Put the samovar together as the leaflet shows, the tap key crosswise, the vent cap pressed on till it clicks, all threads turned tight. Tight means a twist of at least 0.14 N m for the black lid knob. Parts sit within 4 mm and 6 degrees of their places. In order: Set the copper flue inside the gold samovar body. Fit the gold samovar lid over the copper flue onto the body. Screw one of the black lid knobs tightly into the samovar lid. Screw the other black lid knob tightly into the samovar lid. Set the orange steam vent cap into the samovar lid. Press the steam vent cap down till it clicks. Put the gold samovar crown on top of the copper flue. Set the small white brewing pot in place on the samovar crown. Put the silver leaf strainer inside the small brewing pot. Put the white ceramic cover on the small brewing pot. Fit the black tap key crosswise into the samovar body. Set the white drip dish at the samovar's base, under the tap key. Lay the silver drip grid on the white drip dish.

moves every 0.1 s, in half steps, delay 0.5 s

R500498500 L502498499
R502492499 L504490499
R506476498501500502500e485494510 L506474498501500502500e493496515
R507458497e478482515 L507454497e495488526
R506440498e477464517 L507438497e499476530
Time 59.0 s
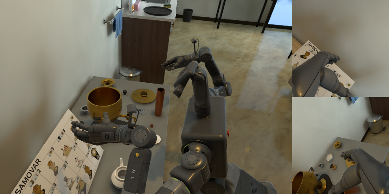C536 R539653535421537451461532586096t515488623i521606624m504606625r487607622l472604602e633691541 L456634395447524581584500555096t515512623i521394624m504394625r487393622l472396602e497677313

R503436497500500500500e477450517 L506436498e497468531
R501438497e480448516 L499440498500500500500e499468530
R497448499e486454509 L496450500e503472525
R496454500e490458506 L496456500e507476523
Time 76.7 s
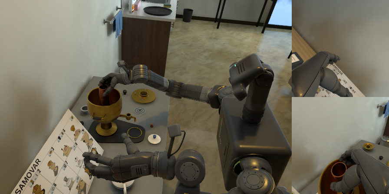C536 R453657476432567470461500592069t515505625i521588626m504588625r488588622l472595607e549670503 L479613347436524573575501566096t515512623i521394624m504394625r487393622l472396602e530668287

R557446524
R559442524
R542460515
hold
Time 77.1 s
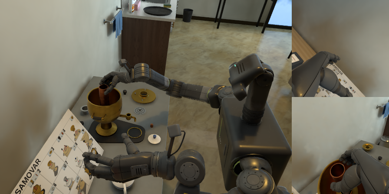C536 R456654477432567470461500592069t515505625i521588626m504588626r488588622l473589609e550669505 L479613347436524573575501566096t515512623i521394624m504394625r487393622l472396602e530668287

hold
R500498500
hold
Ri500501500m500499500
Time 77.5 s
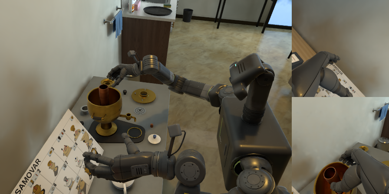C536 R465644481431566471461500592069t515505625i521588626m504588626r488588622l473588609e554665510 L479613347436524573575501566096t515512623i521394624m504394625r487393622l472396602e530668287

Rt500496500i499505500m500487496r500494499l500501500
Rt500490500i497511500m501465480r500472490l502483501
Rt500485499i495515498m502460462r502454467l506458489
Rt500487498i495512498m502470458r503460452l507450463
Rr502480460l503470451
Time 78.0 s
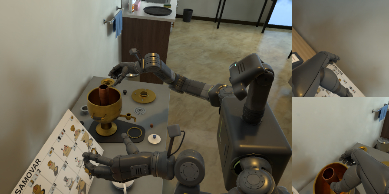C536 R466644481432567470461500592069t515505625i521588626m504588626r488588622l473588609e554665510 L479613347436524573575501566096t515512623i521394624m504394625r487393622l472396602e530668287

Rr501496479
Rm500499494l499504485
Rm500500496r500500498l500501496
Rr500501495l501500498
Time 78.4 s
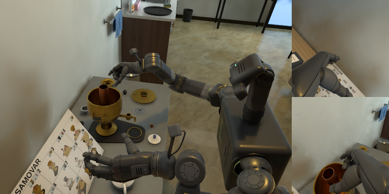C536 R466644481432567470461500592068t515493624i517602625m505550597r488550601l477557606e554665510 L479613347436524573575501566096t515512623i521394624m504394625r487393622l472396602e530668287

hold
Rr500500498
Rr500500499
hold
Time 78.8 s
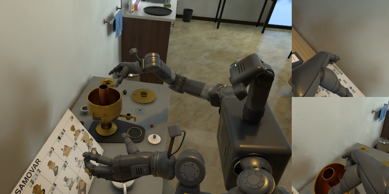C536 R466644481432567470461500592071t515488623i515604624m506543577r490540571l478539562e554665510 L479613347436524573575501566096t515512623i521394624m504394625r487393622l472396602e530668287

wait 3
R526496523t500509501i500496501
R552496548t500510501i500491501
R572506574t500510501i500495501
R576522585i500500499e610502562
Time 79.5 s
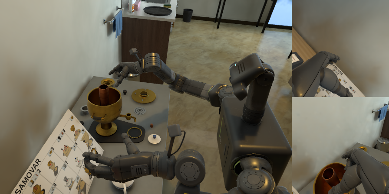C536 R466644481432567470461500592071t515488623i515604624m506543575r490540566l479539560e554665510 L479613347436524573575501566096t515512623i521394624m504394625r487393622l472396602e530668287

R574538592502500498500i500504498e631498563
R569546591i500504498
R561548583i500504498
R556548576i500504498e646432539
R548546567t500501500i500508498e644370531
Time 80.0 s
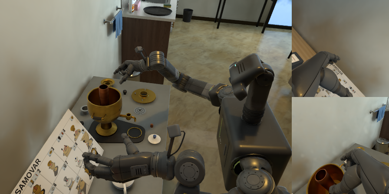C536 R475645491431566470461500592055t515498624i515593627m506543575r490540566l479539560e568666519 L479613347436524573575501566096t515512623i521394624m504394625r487393622l472396602e530668287

R542542558502500498500t500510501i500499500m500500498r500500499l500500499e626314515
R538540553t500499500i500506498m500500499r500499500l499500500e593314494
R540546559t500498500i500502499r500499500l499500500e567348479
R545556572m500500501r500500501l500500501
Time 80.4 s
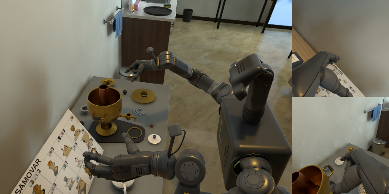C536 R487654507432567471461500592054t515500624i515593627m506543575r490540566l479539560e595660528 L479613348436524573575501566096t515512623i521394624m504394625r487393622l472396602e530668287

R551566581500500498500l501500500
R552572585i500504498r500501500
R549574583502500498500
R547576582t500505500i500503499
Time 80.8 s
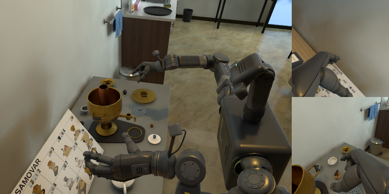C536 R495663519433568471460500592050t515503625i515593627m506543574r490540566l478539559e615628528 L479613348436524573575501566096t515512623i521394624m504394625r487393622l472396602e530669287

R545576582503500497500t500519500i500490501m500500498r500500498l500501498
R544578580t501532498i501475501m500500497r500500497l500500497
R543580581502500498500t500494500i500511498m500501500r500500501l500500501
R540582579502500498500i499518497m500500502r500500502
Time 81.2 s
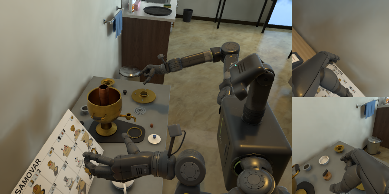C536 R504675534433568471460500592053t515500624i515593627m506543574r490540566l479539560e621620525 L479613348436524573575501566096t515512623i521394624m504394625r487393622l472396602e530668287

R535580576t499494501i498506497m500500502r500500502l500500502
R530576571502502498500t500514499i499483499
R523560556502502498500t500512499i500484498
R511530530t500499499i501499499
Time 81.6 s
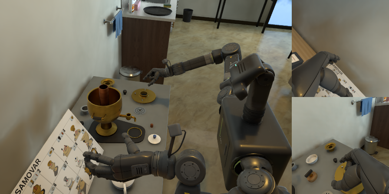C536 R512690550434570472460500592022t516522624i516574629m506543572r490540564l479539558e622624526 L479613348436524573575501566096t515512623i521394624m504394625r487393622l472396602e530668287

R504506507t500488500i501510499
Rt500483500i500516500
Rt500487500i500513500
hold
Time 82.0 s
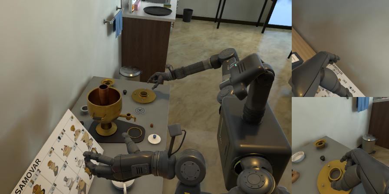C536 R519706565435571472460500592031t515516625i514580627m506543574r490540566l479539560e621634528 L479613348436524573575501566096t515512623i521394624m504394625r487393622l472396602e530668287

hold
R500498498
hold
hold
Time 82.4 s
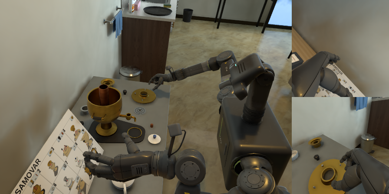C536 R520708567435571472461500592047t515505625i515590626m506543574r490540566l479539560e620635528 L479613348436524573575501566096t515512623i521394624m504394625r487393622l472396602e530669287

R500498498
hold
hold
R482516492
R464536484
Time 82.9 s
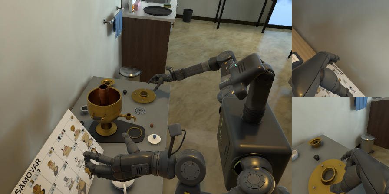C536 R520709567435571473461500592055t515499625i515594626m506543574r490540566l479539560e620635528 L479613348436524573575501566096t515512623i521394624m504394625r487393622l472396602e530668287

R452550478
R455544481
R464534484
R472526486t500502500i500498500
R481520490t500504500i500496500
R486514491t500504500
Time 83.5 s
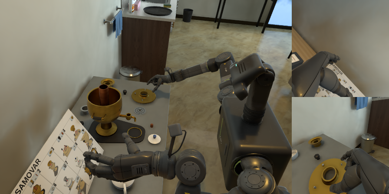C536 R516713565435571472461500592055t515499625i515594626m506543574r490540566l479539560e616641529 L479613348436524573575501566096t515512623i521394624m504394625r487393622l472396602e530668287

R493506495t500504500i500496500
Rt500504500i500496500
Rt501516500i501484500m500500498r500500498l500500498
R502496498t500503500i500497500m500501500r500500499l501500500
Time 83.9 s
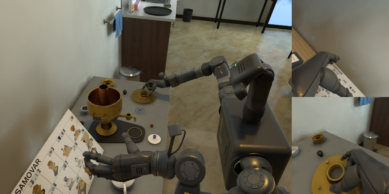C536 R509720563435571473461500592053t515500625i515593626m506543574r490540566l479539560e610645530 L479613348436524573575501566096t515512623i521394624m504394625r487393622l472396602e530668287

Rt500503500i500497500m500500501r499500500
Rt500506499i500492499m500500501
Rt501522497i502476496m500500497r500500498l500500498
Rt502535492i503465491m500500497
